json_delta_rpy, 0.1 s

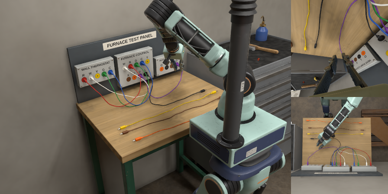R 571 -134 150, 36 -44 -82, 77 63 0, 21. Base. Camera -622 742 785, 77 -42 -48, -51 -86 -6

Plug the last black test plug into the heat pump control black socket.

{"arm": {"position": {"x": -7.2, "y": -9.3, "z": -6.4}, "rotation": {"roll": 0.3, "pitch": -0.3, "yaw": -4.3}}}
